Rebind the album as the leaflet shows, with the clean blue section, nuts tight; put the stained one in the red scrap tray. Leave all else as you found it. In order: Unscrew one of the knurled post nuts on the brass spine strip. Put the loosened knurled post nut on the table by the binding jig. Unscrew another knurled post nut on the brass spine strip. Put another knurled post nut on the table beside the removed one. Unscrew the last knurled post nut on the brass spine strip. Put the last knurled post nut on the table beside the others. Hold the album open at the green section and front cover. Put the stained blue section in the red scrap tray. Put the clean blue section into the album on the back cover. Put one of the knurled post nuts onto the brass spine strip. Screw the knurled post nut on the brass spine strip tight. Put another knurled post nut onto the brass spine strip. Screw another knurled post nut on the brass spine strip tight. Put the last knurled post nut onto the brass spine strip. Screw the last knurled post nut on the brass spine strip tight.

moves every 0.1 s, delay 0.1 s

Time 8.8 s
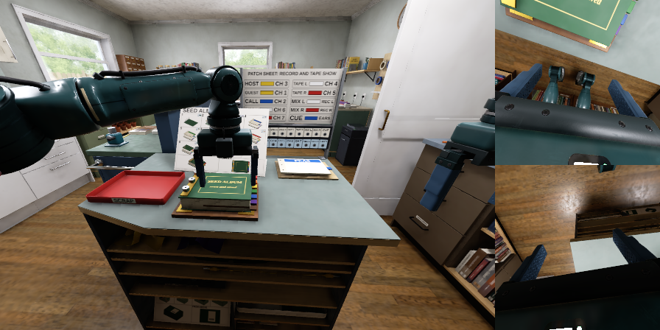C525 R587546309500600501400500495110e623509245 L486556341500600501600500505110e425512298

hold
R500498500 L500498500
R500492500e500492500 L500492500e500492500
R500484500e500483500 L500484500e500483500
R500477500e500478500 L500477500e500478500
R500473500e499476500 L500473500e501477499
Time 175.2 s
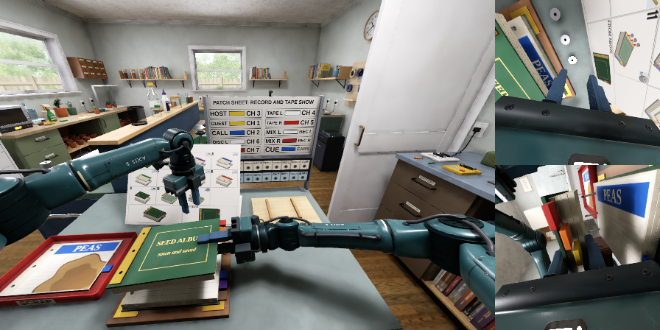C526 R468591325401510491510599502027e590563304 L452589358500600500549500587034e407543300

R501503501
R500503500
R500503499
R500504499
R500505500
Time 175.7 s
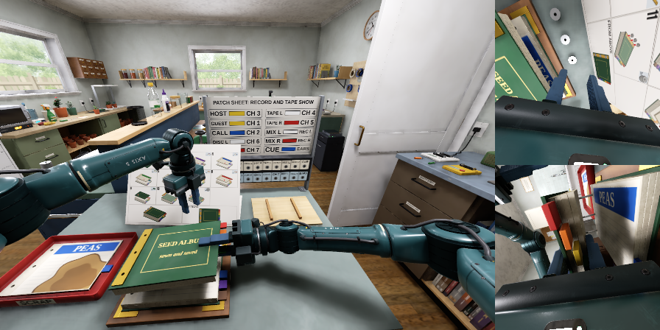C526 R468594325401509491509600501027e590566304 L452589359500600500549500587034e407543300

R500503500
R500504499499500502500
R500504499
R500505500
R500498500500500501500
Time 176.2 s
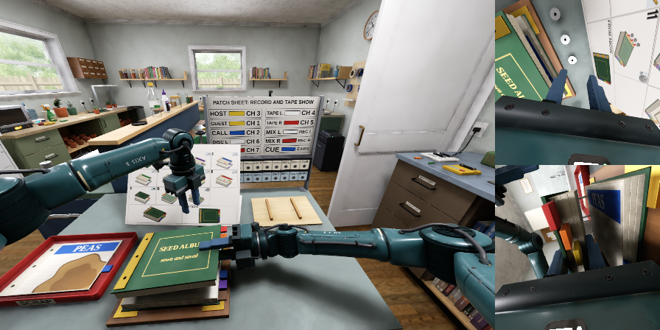C526 R468597325401510491510599500027e590568303 L452589358500600500549500587034e407543300

hold
hold
hold
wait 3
R500499500501499503500
R500500500
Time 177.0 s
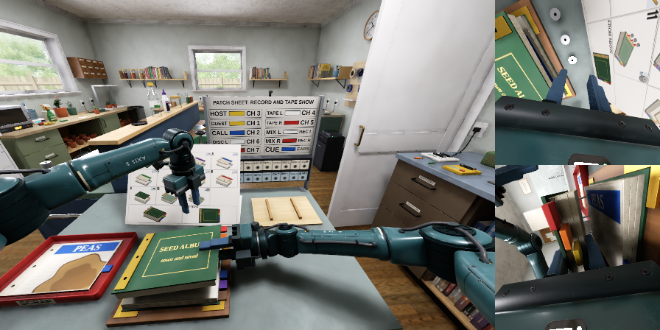C526 R468597325401510491510599500027e589567303 L452589359500600500549500587034e407543300

R500502499
R500503499
R500505499
R500503500
R500504500
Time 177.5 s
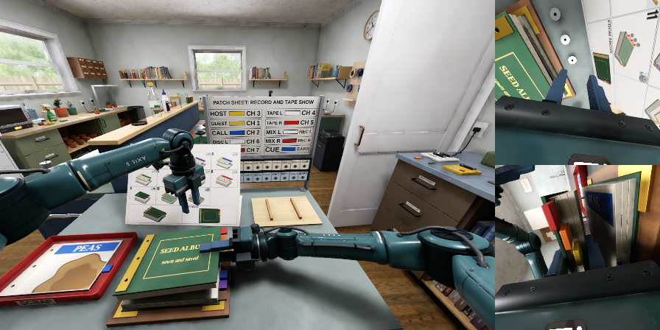C525 R468600325401509492509600501027e589570303 L452589359500600500549500587034e407543300

R500503500
R500503500
R500502499
hold
hold
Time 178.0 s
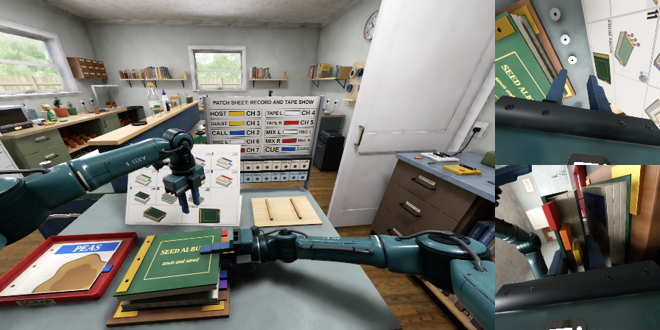C525 R468601325401508491508600500027e589572302 L452589359500600500549500587034e407543300

hold
R500500501
hold
R499500501
R498500500
R498500499
R499500498
hold
R500500498
hold
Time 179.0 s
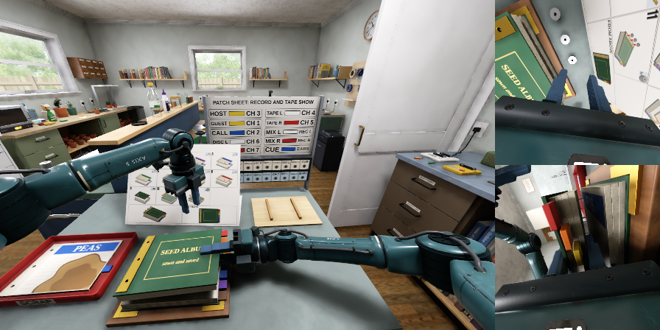C526 R468602325401510492510600501027e589571303 L452589358500600500549500587034e407543300

R501495500
R502496501
R501496502
R501496503
R500496503
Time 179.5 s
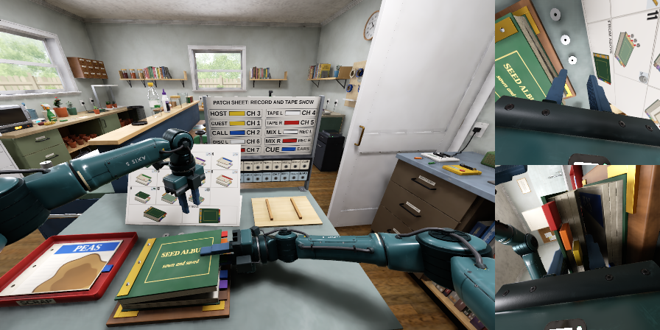C525 R468602325401511491511599501027e589570303 L452589359500600500549500587034e407543300

R500496502500500503500
R500496501
hold
R500497501
hold
hold
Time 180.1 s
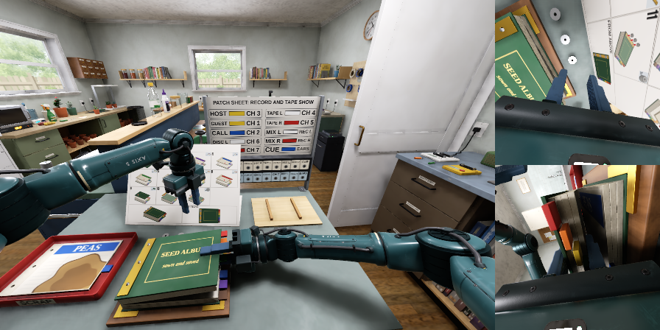C525 R468602325401511491511599501027e589570303 L452589359500600500549500587034e407543300

hold
hold
R500497500
R500498500
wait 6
R500499500500500501500
R500501499500500499500
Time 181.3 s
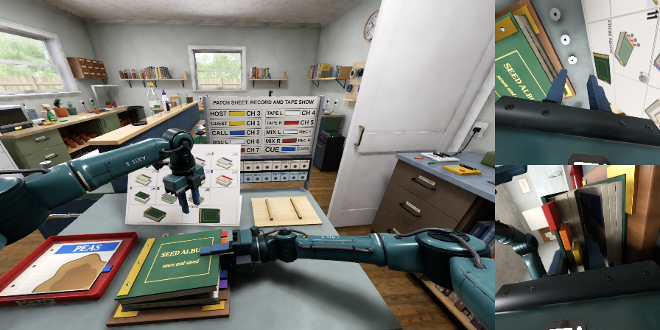C526 R468602325401510491510599501027e589570303 L452589359500600500549500587034e407543300

R500501499
R500500500499500500511
R500498500499500502500
R501496500499500503500
R507497500
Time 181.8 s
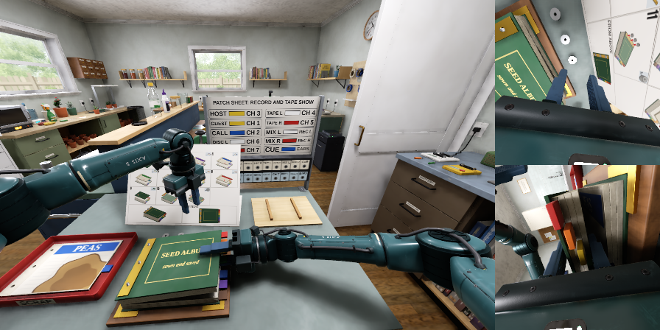C525 R468602325401509492509600501038e589571302 L452589359500600500549500587034e407543300

R515496501500500501500
R520497502
R520497501
R518497501
R516498501500500500540
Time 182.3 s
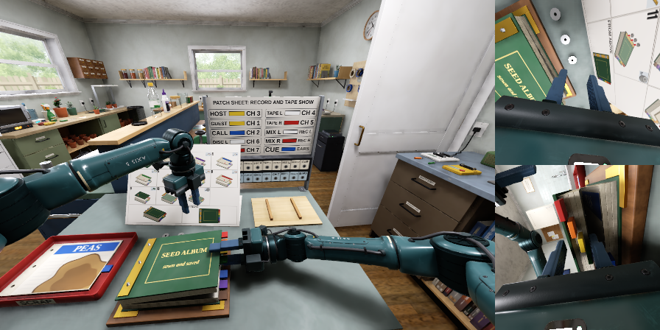C525 R476600326401508492508600501038e595570299 L452589359500600500549500587034e407543300

R511498501500500500540
R505499500500500500540
R501499500500500500540
R500500500499499500532
hold
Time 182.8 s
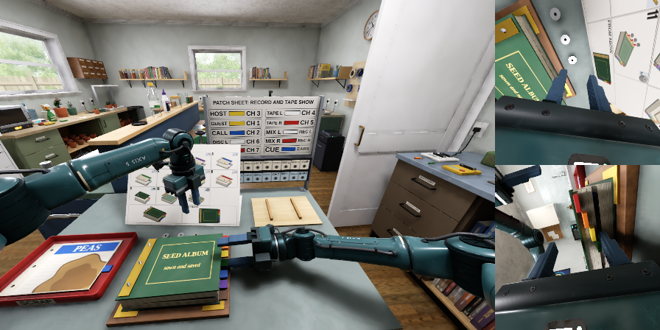C525 R480600326401508492508600501079e597569299 L452589359500600500549500587034e407543300

R500499500500500500500
hold
hold
hold
R513500500 L502505497
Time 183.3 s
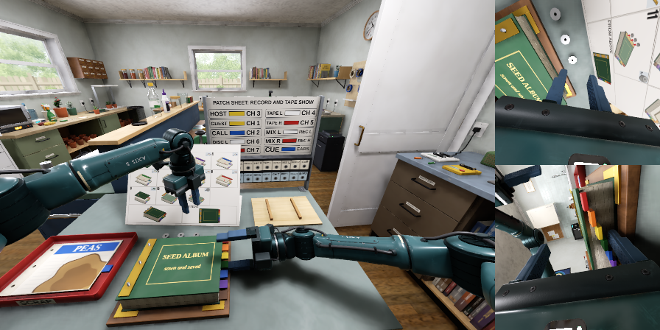C525 R480600326401508491508600500096e597569299 L452589359500600500549500587034e407543300

R527497500 L503511495
R538490496 L504515494500499500500
R543483491e533481477 L503517495
R544478485e535475473 L502524496
R544476481 L501530498
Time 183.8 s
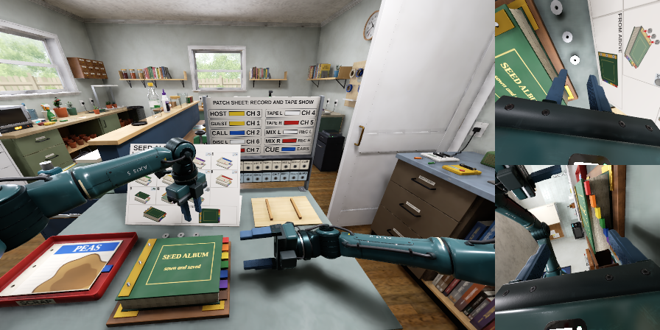C525 R497595324401508492508600500096e608564292 L454596356500600500548500588034e406546299

R541475481 L500528499
R540476482 L500522500500499500500
R532481485 L500512500
R522487489
R511493494500499501500
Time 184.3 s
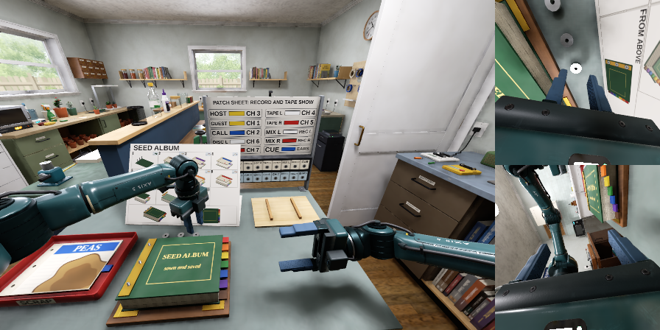C525 R516583315401508492508600500096e624553274 L454607356500600500547500588034e405551299

hold
hold
hold
L499507499
L497515499
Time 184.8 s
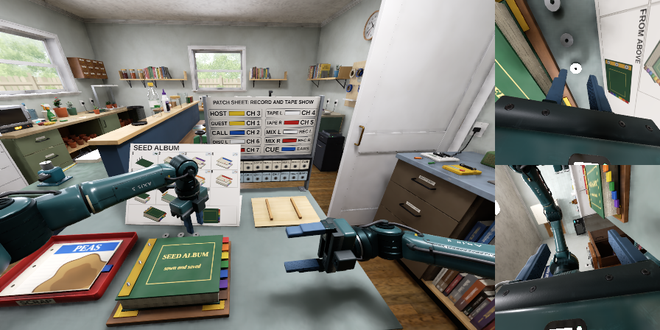C525 R518582314401507491507600500096e625552271 L454607356500600500547500588034e405551299

L497519499
L498518499
L499516499
L500513500
L500508500
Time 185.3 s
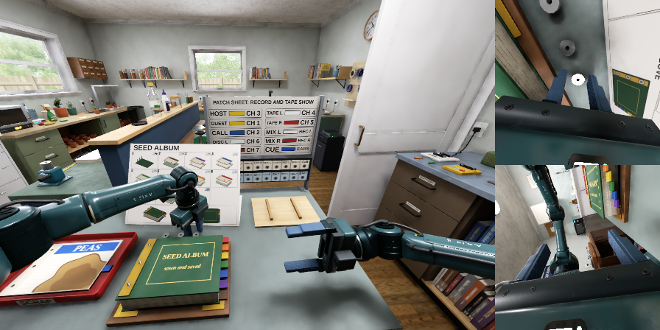C525 R518582315401507491507600500096e625552271 L453617355500600500547500588034e405556298

hold
L500500500
L500500500500500500481
hold
hold
hold
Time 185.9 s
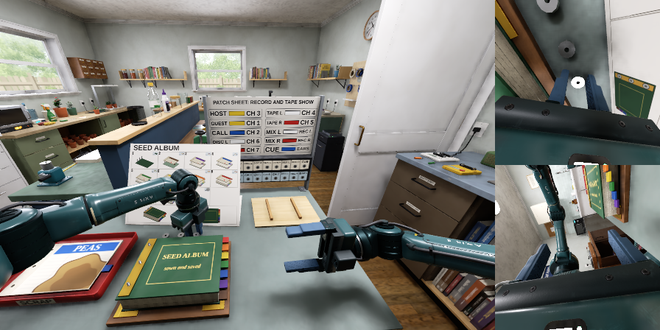C525 R518582315401507491507600500096e625552271 L453618355500600500547500588020e405556298

hold
hold
L500500500500500500495
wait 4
L500493500500477500500
L500486500499454499500
L500479501499444499500
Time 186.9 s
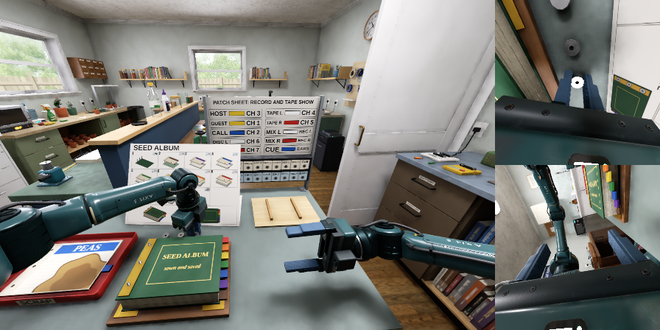C525 R518582315401507491507600500096e625552271 L453615355500600500516500599019e404555298

L500475500499444500500
L500470500499444500500
L500468500499444499500
L499469499499444499500
L497471498499443500500
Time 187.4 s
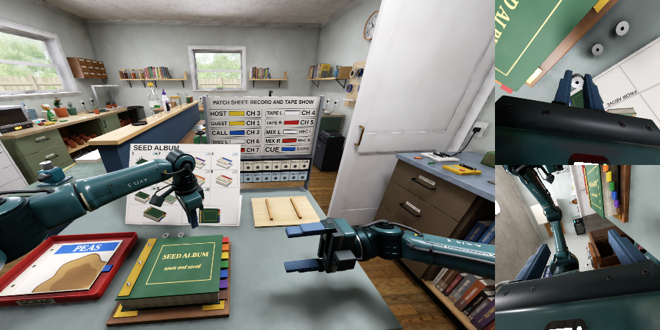C525 R518582315401507491507600500096e625552271 L453601355501600500431500572019e404551299

L493478494498443500500e493488497
L489484490499444499500e488491494
L484491485499444499500e481495488
L480496482499444500500
L477499480499444500500
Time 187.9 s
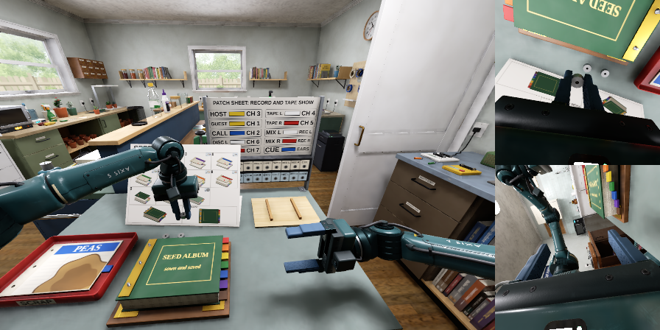C525 R518582314401507491507600500096e625552271 L446592349500600500406500467019e396546294

L476499478499443499500
L475500477498443499500
L476500478498443499500
L479500481499443500500
L482500484499443500500
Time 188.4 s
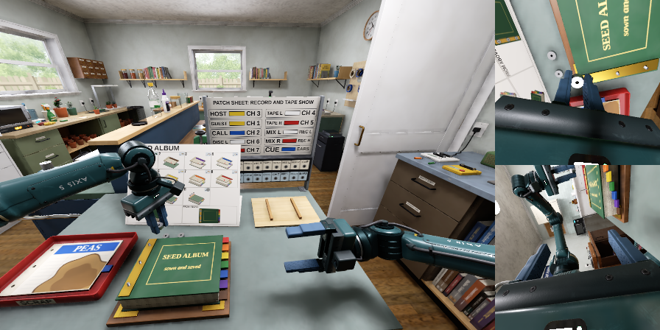C525 R518582315401507491507600500096e625552271 L434592337500600501481501402019e384547283

L487500488499444499500e489498488
L491500491499447499500e492497490
L495500495499466500500e496498496
L498500498499487500500e499500499
hold
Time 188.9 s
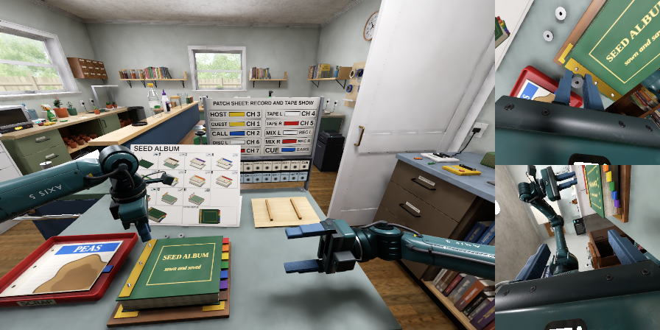C525 R518583315401507491507600500096e625553271 L430593333500600500550500413019e380547278

hold
L500507500500499500500
L501515500501498500500
L501516500500498500500
L500512500
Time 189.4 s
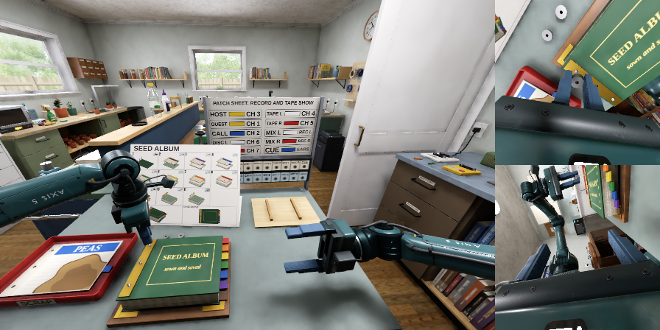C525 R518583314401507491507600500096e625552271 L430597333500600500552500414019e380548278

L500510500
L500509500
L500505500
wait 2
L499503501
L499503502
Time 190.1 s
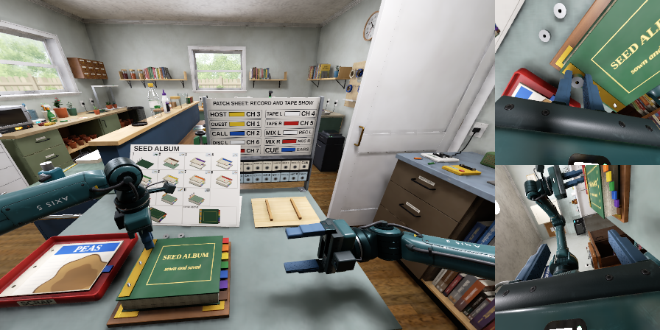C525 R518583315401507491507600500096e625553271 L430600333500600500552500414019e380550278

hold
L499503502
hold
hold
L500500501
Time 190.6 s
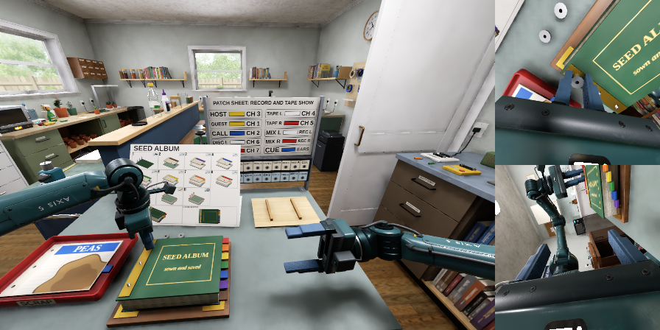C525 R518583315401507491507600500096e625552271 L429601334500600499552500414019e380550278

L500501501
L500503501
L499504501
hold
hold
L500503500
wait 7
L501503500
L501503499
L500503499
L499503499
hold
hold
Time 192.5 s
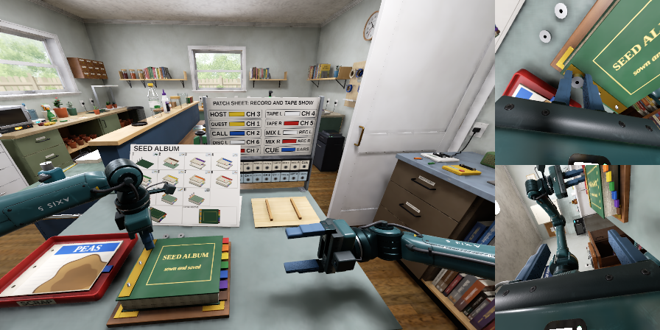C525 R518583315401507491507600500096e625552272 L429601334500600500552500414019e380550278

L499503500
L498503501500500500500
L499503501
hold
L500503502
hold
L501503502
L501503501
L502503501
hold
L503503500
L502503499
L502503498
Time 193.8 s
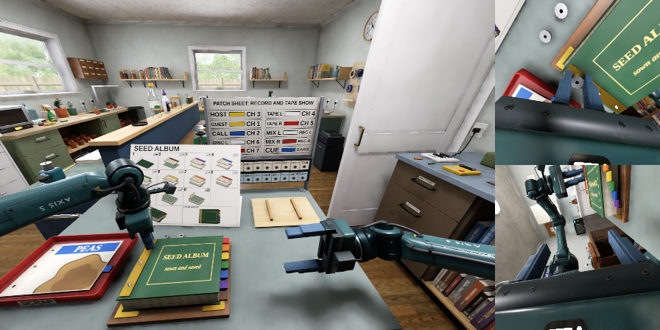C525 R518583315401507491507600500096e625552271 L430601334500600500552500415019e380550278

hold
L502502497
L501503497
L500503497
L499503496
hold
L498503497
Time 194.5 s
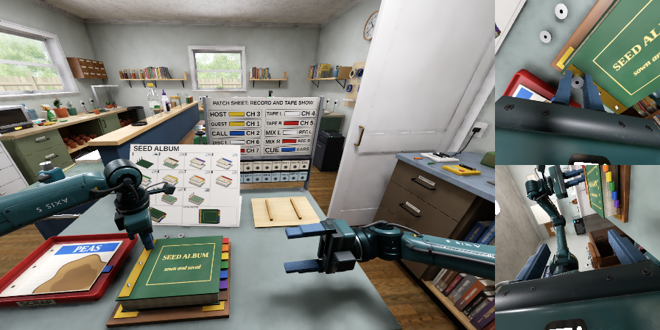C526 R518583314401507491507600500096e625552271 L429601334500600501552501415019e380550277

L497503498
L496504498
L497504499
hold
L498504500
L499504500
hold
L498504501
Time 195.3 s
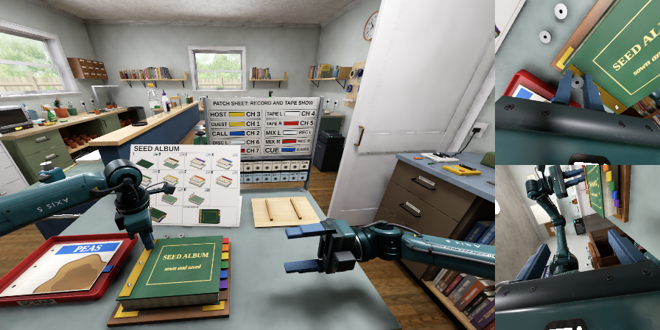C525 R518583315401507491507600500096e625553272 L429601334500600500552500414019e380550278

L499503501500499500500
L499503502
L500503503
L501503503
L502503504
L502503503500500500500
L501503501500500500500
